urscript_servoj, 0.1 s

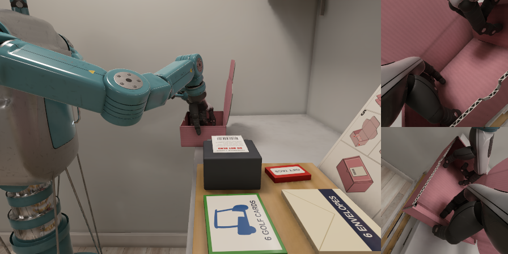R joints 74 7 -63 73 54 -81 -10, 563 -2 873, 1 -31 -95, 44 85 -28, 8, tips 16 30 123, 16 63 124, 7 44 66. L joints 45 14 -23 89 25 -79 4, 604 149 837, 0 -2 -100, -93 36 -1, 41, tips 14 -9 124, 15 -86 126, 6 -44 73. Torso joints 259. Base. Camera 417 -763 1118, 14 95 -28, 99 -16 -4
servoj([1.2986, 0.1209, -1.1016, 1.2797, 0.9354, -1.4204, -0.1802]) # right
rq_move(234) # right
set_thumb([0.016, 0.030, 0.123]) # right
set_index([0.016, 0.063, 0.124]) # right
set_middle([0.007, 0.044, 0.066]) # right
servoj([0.7795, 0.2381, -0.3953, 1.5517, 0.4398, -1.3763, 0.0635]) # left
rq_move(146) # left
set_thumb([0.014, -0.009, 0.124]) # left
set_index([0.015, -0.086, 0.126]) # left
set_middle([0.006, -0.044, 0.073]) # left
set_torso([0.259])
set_base([0.000, 0.000, 0.0000])

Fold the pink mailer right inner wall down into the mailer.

servoj([1.3058, 0.0768, -1.1212, 1.1858, 0.9346, -1.4187, -0.2147]) # right
rq_move(255) # right
set_thumb([0.016, 0.031, 0.123]) # right
set_index([0.016, 0.066, 0.124]) # right
set_middle([0.007, 0.044, 0.064]) # right
servoj([0.7765, 0.2346, -0.4039, 1.5158, 0.4372, -1.3753, 0.0574]) # left
rq_move(136) # left
set_thumb([0.015, -0.006, 0.124]) # left
set_index([0.015, -0.088, 0.126]) # left
set_middle([0.006, -0.044, 0.072]) # left
set_torso([0.257])
set_base([0.000, 0.000, -0.0004])
